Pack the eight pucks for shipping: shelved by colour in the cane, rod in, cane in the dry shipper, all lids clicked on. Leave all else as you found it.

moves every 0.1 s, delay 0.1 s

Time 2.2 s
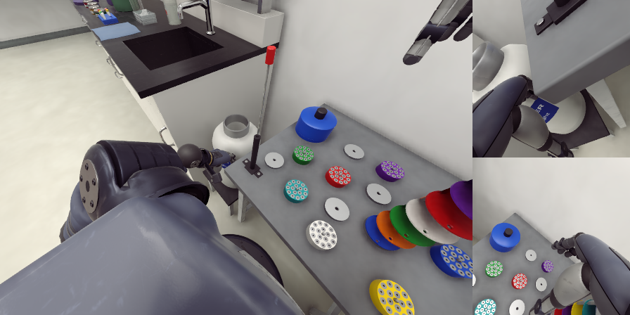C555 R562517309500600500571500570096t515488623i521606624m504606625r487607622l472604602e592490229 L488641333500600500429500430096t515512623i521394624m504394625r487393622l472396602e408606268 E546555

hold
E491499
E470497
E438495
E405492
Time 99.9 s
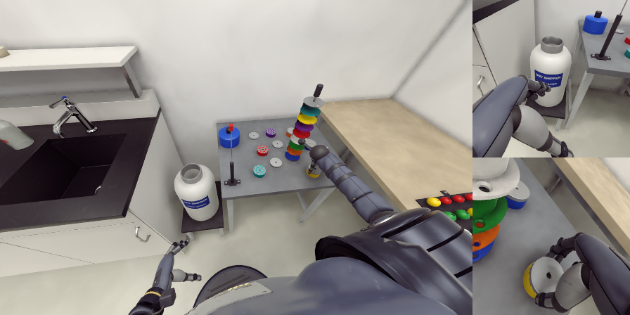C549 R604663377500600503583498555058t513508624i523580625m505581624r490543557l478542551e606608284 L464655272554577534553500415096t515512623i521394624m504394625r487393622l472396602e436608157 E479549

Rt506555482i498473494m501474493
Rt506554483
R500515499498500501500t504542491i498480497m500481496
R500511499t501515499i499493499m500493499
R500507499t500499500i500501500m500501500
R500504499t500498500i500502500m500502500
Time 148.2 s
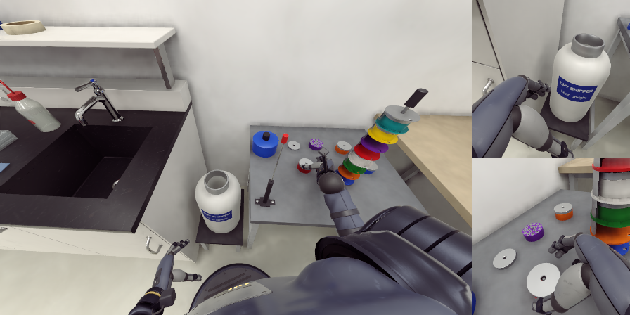C549 R585637364470567568592500540080t515500624i524594625m506594625r490540566l478539560e590623243 L464655271554577534553500415096t515512623i521394624m504394625r487393622l472396602e435608155 E479549

R499505501
R499511503
R499516504e496502502
R498518505e495503503
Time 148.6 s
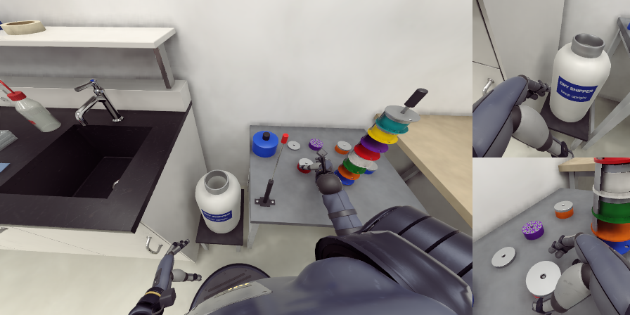C549 R585640364470567568592500540080t515500624i524594625m506594625r490540566l478539560e589624243 L464655271554577534553500415096t515512623i521394624m504394625r487393622l472396602e435608155 E479549

R498516505e494503503
R498513504500501500500e494503503
R499509503
R499506502
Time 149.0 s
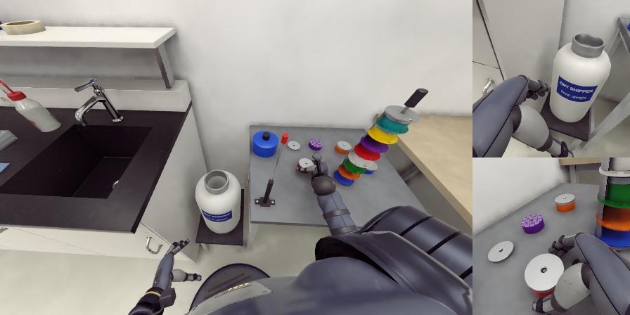C549 R584647366471567568592500539080t515500624i524594625m506594625r490540566l478539560e586625244 L464655271554577534553500415096t515512623i521394624m504394625r487393622l472396602e435608155 E479549

hold
hold
Rt500505500i500495500m500495500
Rt500513500i500487500m500488500
Rt500513500i500487500m500488500
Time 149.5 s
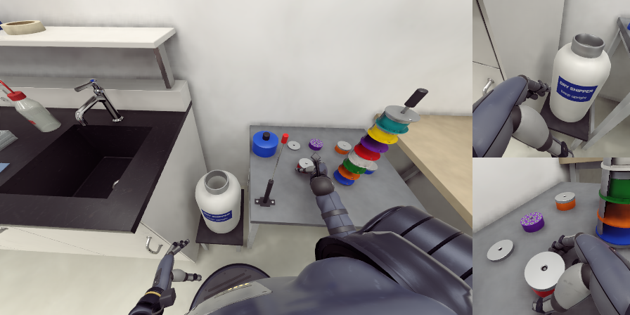C549 R584648367471567568592500539078t515500624i524593625m506593625r490540566l478539560e586626244 L464655271554577534553500415096t515512623i521394624m504394625r487393622l472396602e435608155 E479549

Rt500512500i500487500m500488500
Rt501503500i500498500m500499500
Rt501513499i499495500m500496499r500500498l501501498
R500500500t502523498i499491500m500492499r500500497
Rt502525497i499489499m500490498l501501497
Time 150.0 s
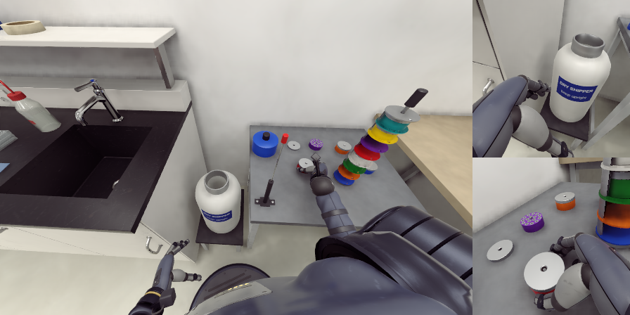C549 R584648367471567568592500539062t515508624i524584625m506584625r490540566l478539559e586626244 L464655271554577534553500415096t515512623i521394624m504394625r487393622l472396602e435608155 E479549

R501499500t502525497i499486499m500488498r500500497
R500495500r500500497l500500498
R500488499r500500497l500500498
R501479496r500500497l500500498
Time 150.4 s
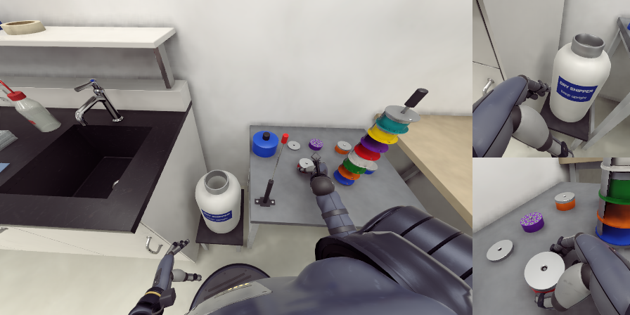C549 R584647367471567568592500539060t514509624i524584625m506584625r490540562l479540556e586625244 L464655271554577534553500415096t515512623i521394624m504394625r487393622l472396602e435608155 E479549

R502473491
R504473481499501499500r500501497l500501498
R507476470498501499500e512489477
R510479460498501500500e512485466
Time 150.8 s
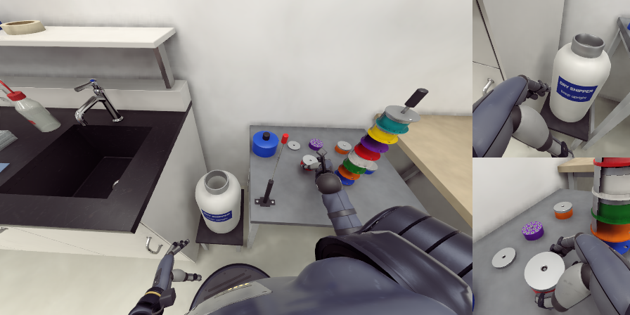C549 R585638362472567568592500539060t514509624i524584625m506584625r490540559l479540554e589624242 L464655271554577534553500415096t515512623i521394624m504394625r487393622l472396602e435608155 E479549

R513480456499502499500r499501498l500501498e509482459
R518479458499503499500e507480460
R523478462499504500500e508478464
R529476468500505500500r500502499e510477469
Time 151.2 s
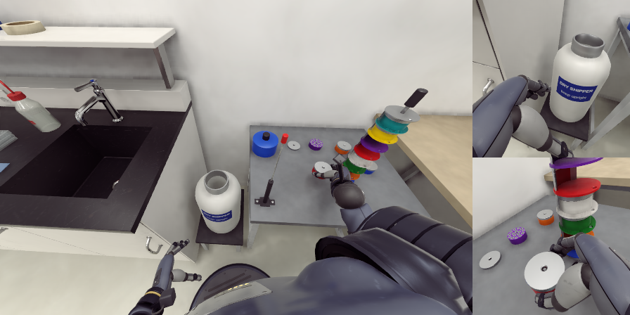C549 R592629345474569567593500536060t514509624i524584626m506584625r490542556l478542551e593616226 L464655271554577534553500415096t515512623i521394624m504394625r487393622l472396602e435608156 E479549

R533474472501505500500e511476473
R537472477501505500500e512476478
R540471480501506500500
R541470482502507500500e502488488
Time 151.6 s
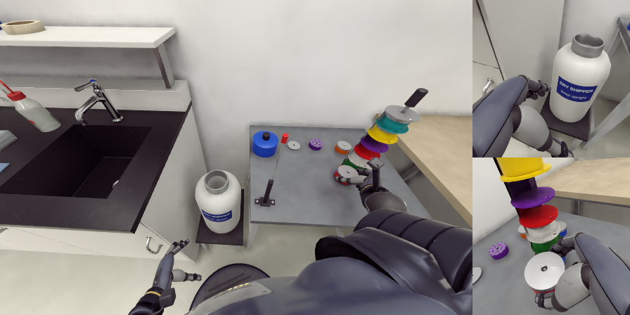C549 R606618333479569569596500529060t514509624i524584626m506584625r490543556l478542551e598606214 L464655271554577534553500415096t515512623i521394624m504394625r487393622l472396602e435608155 E479549

R540471483502507501500e495499494
R536475486501506501500e496504501
R530479492501505500500
R519485503
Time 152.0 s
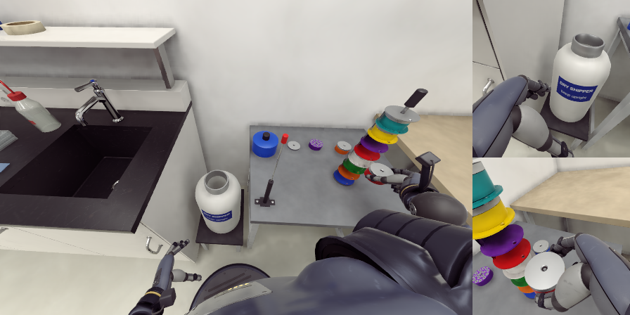C549 R623606326485567572598501520060t514509624i524584626m506584625r490543556l478542551e598603211 L464655271554577534553500415096t515512623i521394624m504394625r487393622l472396602e435608155 E479549

R509491512500502499500
R502496514t504525497
R499499511
hold
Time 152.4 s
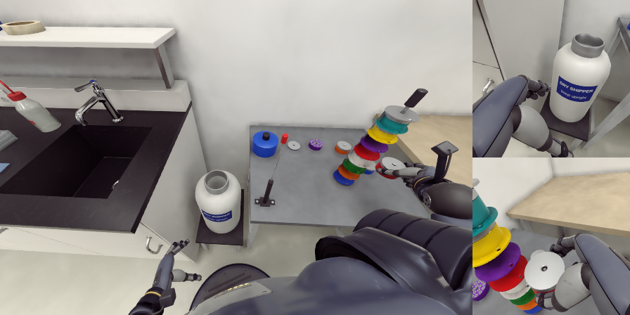C549 R628602329488567573599500517060t514509624i524584626m506584625r490543556l478542551e603604216 L464655271554577534553500415096t515512623i521394624m504394625r487393622l472396602e435608155 E479549

R499499501
hold
hold
R500500500501500500500
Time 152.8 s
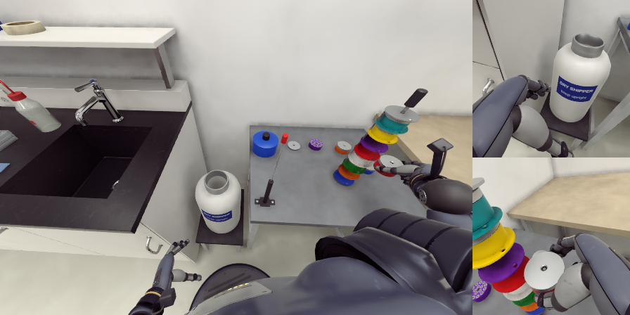C549 R628602331488567573599500517060t515509624i524584626m506584625r490543556l478542551e603604218 L464655271554577534553500415096t515512623i521394624m504394625r487393622l472396602e435608155 E479549

hold
R499499501
R499499504
R498499509
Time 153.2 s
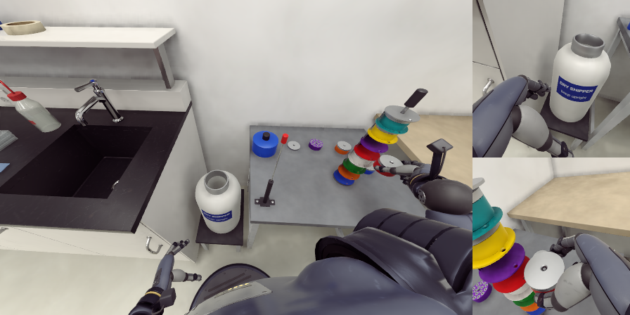C549 R628602332488567574599500517060t515509624i524584626m506584625r490543556l478542551e603605218 L464655271554577534553500415096t515512623i521394624m504394625r487393622l472396602e435608155 E479549

R498499513
R497499517
R497499520e511502520
R496499519e510501519
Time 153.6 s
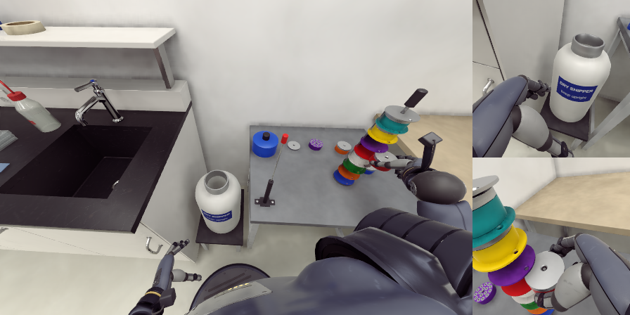C549 R627602338488567574599500517060t515509624i524584626m506584625r490543556l478542551e605606224 L464655271554577534553500415096t515512623i521394624m504394625r487393622l472396602e435608155 E479549

R497499517e508501517
R498499512e505501512
R499501507t501519498i499490499m500492499e503501507
R499500503t500507500i500497500m500497500
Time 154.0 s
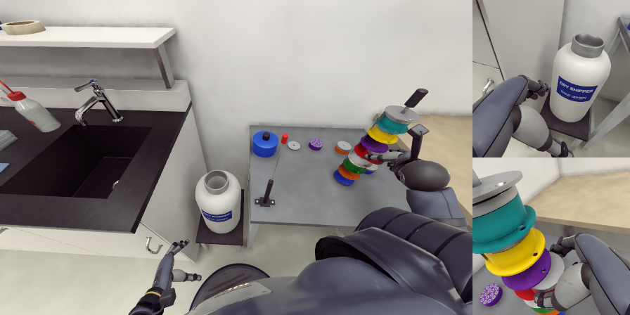C549 R626602344488567574599500517060t515509624i524584626m506584625r490543556l478542551e609606231 L464655271554577534553500415096t515512623i521394624m504394625r487393622l472396602e435608155 E479549

R499500500t500499500i500501500m500501500
Rt500498500i500502500m500502500
Rt500497500i500503500m500503500
R500500500t500497500i500503500m500503500
hold
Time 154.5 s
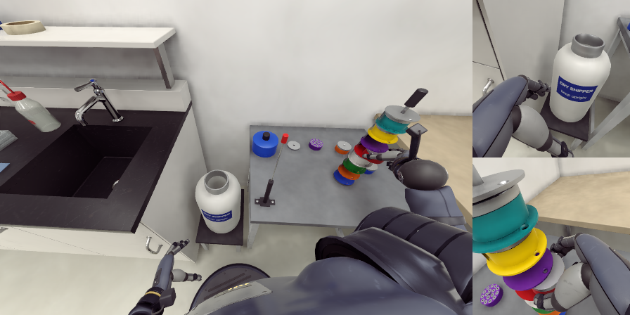C549 R626602345488567574599500517065t515506624i524586625m506586625r490543556l478542551e609606232 L464655271554577534553500415096t515512623i521394624m504394625r487393622l472396602e435608155 E479549

Rt500499500r500498504l501498502
Rm500501500l501497503
Rr500498507l500499504
R500500499r500500504l500499503
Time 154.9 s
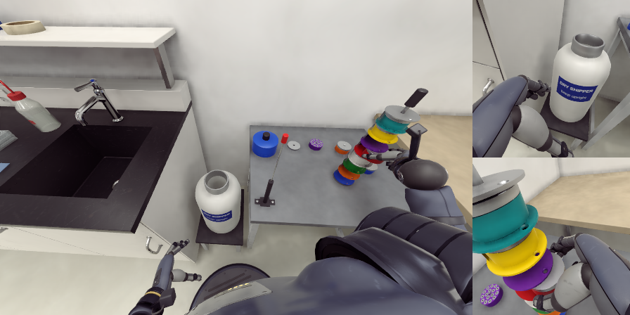C549 R626602345488567574599500517069t515504624i524588626m506588625r490542558l479540553e609606232 L464655271554577534553500415096t515512623i521394624m504394625r487393622l472396602e435608155 E479549

R501500494502500500500r500500503
R502500488504500501500t500504500i499496500m500496500r500499504l501499504
R503500483506500501500t500512500i499488500m500488500
R503500483507500501500t500512500
